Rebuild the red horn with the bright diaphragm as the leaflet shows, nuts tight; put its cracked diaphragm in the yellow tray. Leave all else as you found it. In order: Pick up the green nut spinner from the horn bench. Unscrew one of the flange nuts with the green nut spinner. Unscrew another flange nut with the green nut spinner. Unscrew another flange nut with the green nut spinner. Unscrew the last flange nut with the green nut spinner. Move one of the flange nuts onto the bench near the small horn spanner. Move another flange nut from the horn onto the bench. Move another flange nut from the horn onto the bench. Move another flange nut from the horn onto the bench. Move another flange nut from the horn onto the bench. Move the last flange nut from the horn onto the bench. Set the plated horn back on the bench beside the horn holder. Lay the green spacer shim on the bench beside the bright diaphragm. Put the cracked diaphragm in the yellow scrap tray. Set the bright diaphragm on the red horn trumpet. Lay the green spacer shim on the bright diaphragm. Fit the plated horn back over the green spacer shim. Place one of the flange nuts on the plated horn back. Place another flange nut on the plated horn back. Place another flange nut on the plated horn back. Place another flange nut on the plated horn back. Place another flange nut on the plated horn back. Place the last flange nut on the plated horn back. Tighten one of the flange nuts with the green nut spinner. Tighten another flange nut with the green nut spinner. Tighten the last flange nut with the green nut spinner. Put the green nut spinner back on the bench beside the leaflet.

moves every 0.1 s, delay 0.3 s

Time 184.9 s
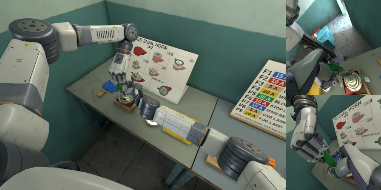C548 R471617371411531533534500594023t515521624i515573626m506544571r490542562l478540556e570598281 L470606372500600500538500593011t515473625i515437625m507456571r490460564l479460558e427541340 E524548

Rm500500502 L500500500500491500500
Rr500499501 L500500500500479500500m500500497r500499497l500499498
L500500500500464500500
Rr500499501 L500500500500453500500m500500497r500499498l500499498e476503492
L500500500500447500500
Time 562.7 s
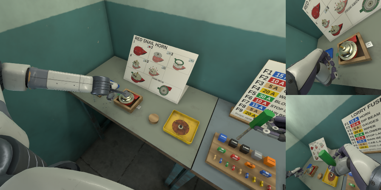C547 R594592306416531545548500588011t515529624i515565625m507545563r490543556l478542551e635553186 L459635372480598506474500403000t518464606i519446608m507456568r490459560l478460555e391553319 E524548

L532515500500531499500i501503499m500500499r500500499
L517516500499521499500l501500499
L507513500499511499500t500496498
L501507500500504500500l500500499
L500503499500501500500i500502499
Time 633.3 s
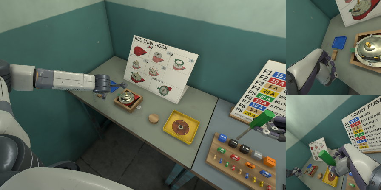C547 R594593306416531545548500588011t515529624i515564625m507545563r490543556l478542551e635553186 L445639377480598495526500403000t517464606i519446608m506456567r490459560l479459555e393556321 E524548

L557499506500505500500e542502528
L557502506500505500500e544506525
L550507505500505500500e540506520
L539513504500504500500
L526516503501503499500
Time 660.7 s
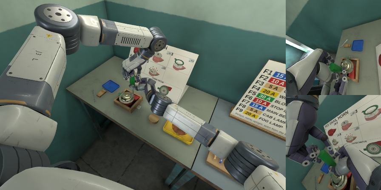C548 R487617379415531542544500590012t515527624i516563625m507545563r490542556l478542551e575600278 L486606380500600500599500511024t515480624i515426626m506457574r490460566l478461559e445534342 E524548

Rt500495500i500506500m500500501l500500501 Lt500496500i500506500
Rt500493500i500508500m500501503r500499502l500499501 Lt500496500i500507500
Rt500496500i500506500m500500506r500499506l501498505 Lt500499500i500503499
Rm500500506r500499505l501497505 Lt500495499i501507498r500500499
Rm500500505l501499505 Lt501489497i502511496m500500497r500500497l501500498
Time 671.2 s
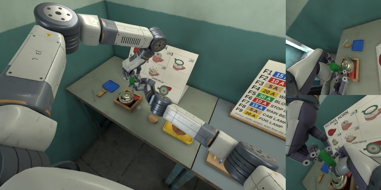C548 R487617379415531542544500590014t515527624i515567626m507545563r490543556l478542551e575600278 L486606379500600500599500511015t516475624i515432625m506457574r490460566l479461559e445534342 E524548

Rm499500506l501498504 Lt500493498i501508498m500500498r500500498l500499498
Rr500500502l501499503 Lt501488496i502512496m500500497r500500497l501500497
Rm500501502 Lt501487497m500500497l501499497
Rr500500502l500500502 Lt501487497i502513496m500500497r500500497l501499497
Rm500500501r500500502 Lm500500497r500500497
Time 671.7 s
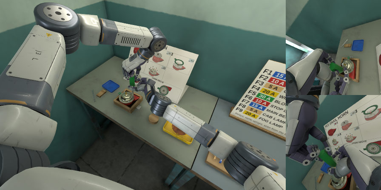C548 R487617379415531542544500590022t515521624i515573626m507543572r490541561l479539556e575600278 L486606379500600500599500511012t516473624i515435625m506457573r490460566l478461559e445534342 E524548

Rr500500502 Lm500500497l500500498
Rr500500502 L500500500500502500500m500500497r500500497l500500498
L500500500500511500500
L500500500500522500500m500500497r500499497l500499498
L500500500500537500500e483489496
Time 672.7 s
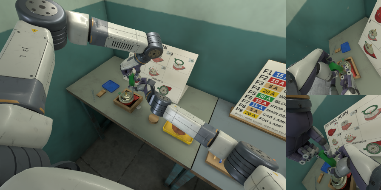C547 R487617379414531542544500590023t515521624i515573626m506544574r490541566l478539559e575600278 L486606380500600500589500454010t516472624i516436625m507457564r490459557l478459552e438530340 E524548

L500500500500554499500
L500500500500554499500
L500500500500554500500e458507478
L500500501500552500500
L501500501499545499500
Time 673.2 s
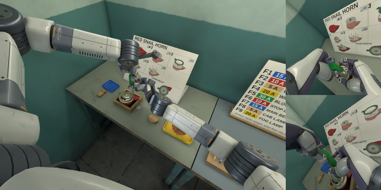C548 R487617379414531542544500590023t515521624i515573626m506544574r490541566l478539559e575600278 L486606380500600500511500401011t516472624i516436625m507455562r490458556l478458551e415531333 E524548

L500501501499539499500
L500500501500536499500
L499500501500535500500
L500500501500534500500
L500500501500535500500
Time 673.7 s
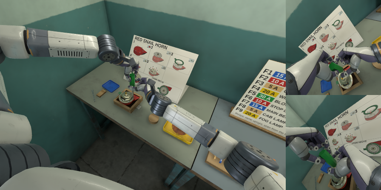C548 R487617379415531542544500590023t515521624i515573626m506544574r490541566l478539559e575600278 L486606379499600500435499424011t516472624i516436625m507455562r490458556l478458551e400534325 E524548

L501500500500537499500
L501500500500540499500
L501500500500542500500
R501500500 L500500499500547500500e528509519
L501500499500552500500
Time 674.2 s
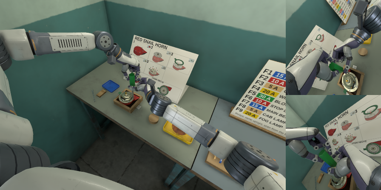C548 R487617379415531542544500590023t515521624i515573626m506544574r490541566l478539559e575600278 L486606380500600500403500477011t516472624i516436625m507455562r490458556l478458551e400539326 E524548

L501500500500555500500
L501500500500555500500e550504522
L500500499500555500500
L499500499500556501500
L499500500500556501500e551501512
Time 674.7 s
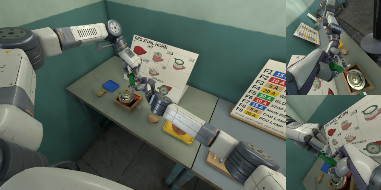C548 R487616379415531542544500590023t515521624i515573626m506544574r490541566l478539559e575599278 L486606379500600500420500560011t516472624i516436625m507455562r490458556l478458551e415545335 E524548

L499500500500555501500
L499500500501555501500e537493505
L499500500501552502500
L499499501501534502500
L499500501500514502500
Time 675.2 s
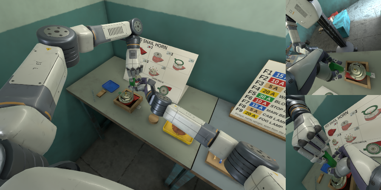C548 R487617379415531542544500590023t515521624i515573626m506544574r490541566l478539559e575600278 L486607379502600499505501600011t516472624i516436625m507455562r490458556l478458551e439546343 E524548

hold
hold
L499499500501500500500
hold
L500500500
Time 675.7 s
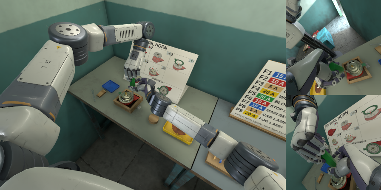C548 R487617379414531542544500590023t515521624i515573626m506544574r490541566l478539559e575600278 L486607379500600499544501590011t516472624i516436625m507455562r490458556l478458551e447545343 E524548

Rt500505500i500494500 Lt500493499i500506499
Lt501500500i500501500
Ri500494500 Lt500502500i500498500
Rt500504500i500494500 Lt500504500i501496500
Rt500504500i500494500 Lt499507500i500492500m500501503r500501502l500501501
Rt500504500i500494500 Li500493500m500501506r500501504l501502505
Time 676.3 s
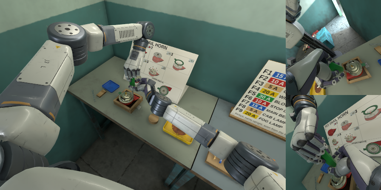C548 R487617379414531542544500590017t515524624i515569626m506543574r490541566l478539559e575600278 L486607379500600500544500590012t516472624i515435626m507455562r490458556l478458551e447545343 E524548

Rt500502499i500495498 Ll500501503
Rt500507498i501491497m500500498r500500498l501500499 Li499498500m500500506r500501506l501502503
Rt501513497i502488496m500500497r500500497l501500497 Lm500500506l501502503
Rt502514496m500500497 Lr500501505
Ri502488496m500500497r500500497l501500497 Lm500500503r500500502l500500502
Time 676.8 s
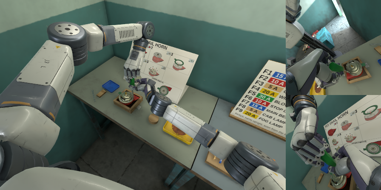C548 R487617379415531542544500590012t515526625i515564626m506544574r490541566l478539559e575600278 L486607379500600500544500590023t515480625i516427626m507456567r490459560l478460555e447545343 E524548

Rm500500497r500500497 Lr500500502
Rt501513497i502487496m500500497l500500498 L500500500500495500500l500500501
Rm500500497r500501497l500500498 L500500500500485500500l500500501
R499500500 L499500500500471500500e490501500
Rm500500497r500501497l500501498 L499500501500458500500
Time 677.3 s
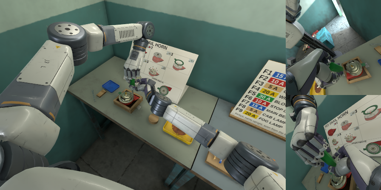C548 R487617379415531542544500590011t515527624i515563625m506544570r490541561l479539556e575600278 L486607379500600500544500590024t515480625i515426626m507456574r490460565l479461558e447545343 E524548

L499500501500449500500
R499500500m500500497r500501498l500501498 L500500500500446499500e457504493
L500500500500445499500
L500499500500445499500e448496485
Rm500501499r500501499l500501499 L499500500500445500500
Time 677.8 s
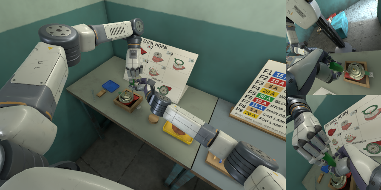C548 R487617379414531542544500590011t515527624i515563625m506544565r490541558l479540553e575600278 L486606379499600500489500599024t515480625i515426626m507456574r490460566l478461559e439546343 E524548

L500499500501445500500
L500499500501445499500e452493476
L500500500501447499500
L500500500501451499500e470487480
L501500499501457499500
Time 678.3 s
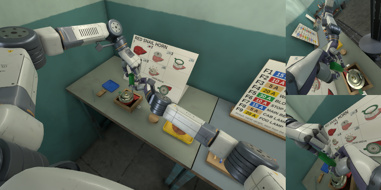C548 R487616379414531542544500590011t515527624i515563625m506545563r490543556l478541551e575599278 L486606380499600500411499546024t515480625i515426626m507456574r490460566l478461559e414544335 E524548

L501499500501462499500e487481488
L501500500500465500500
L500500500500466500500e498488496
L500500499500467500500e496501497
L500500500500467500500e497512500
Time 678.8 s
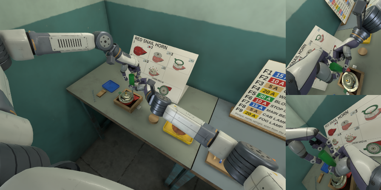C548 R487617379414531542544500590012t515527624i515563625m506545563r490543556l478541551e575600278 L486607380500600500406500465024t515480625i515426626m507456574r490460566l478461559e400538325 E524548

L500500501500462500500e501518504
L500500502500457500500e509516509
L500499502501452500500
L500499501501448500500
L501500500501446500500
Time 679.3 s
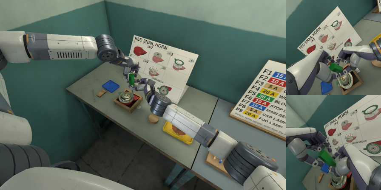C547 R487617379415531542544500590012t515527624i515563625m506545563r490543556l478541551e575600278 L486607379499600499442499418024t515480625i515426626m507456574r490460566l478461559e399539325 E524548

L500500500500445500500e545497524
L500501500499445501500e548493522
L500500500499444501500
L500500500500445501500e548501516
L500500499499444501500e546496512
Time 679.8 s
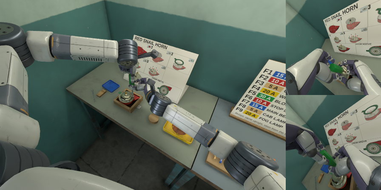C548 R487617379415531542544500590012t515527624i515563625m506545563r490543556l478541551e575600278 L486606380501600500529500404024t515480625i515426626m507456574r490460566l478461559e413541334 E524548

L500500499499444501500e547484508
L500499500499445501500e543480504
L500498500500457500500
L500499500500477500500e514497501
hold
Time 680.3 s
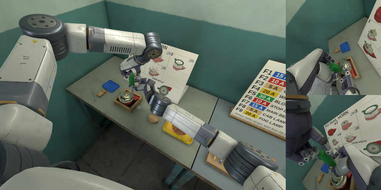C548 R487617379414531542544500590012t515527624i515563625m506545563r490543556l478541551e575600278 L485607379500600500596500471024t515480625i515426626m507456574r490460566l478461559e436538342 E524548

hold
hold
Rt501510498i501491498 Lt500494500i500506500
Rt500503499i500497499
Rt500499500i500501500 Li500506500
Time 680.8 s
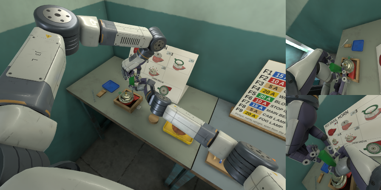C548 R487617379415531542544500590012t515527624i515563625m506545563r490543556l478541551e575600278 L486606380500600500599500511024t515480625i515426626m507456574r490460566l478461559e444535342 E524548

Rt500496500i500503500 Lt500495500i500506500
Rt500495500i500505500 Lt500496500i500506500
Rt500493500i500508500m500498503r500498504l500499504 Lt500495500i500506500
Rt500497500i500506500m500498507r500499504l500499503 Lt500497499i500504499
Rm500498508r500498507l501498505 Lt500492498i501508497m500500499r500500498l501499499
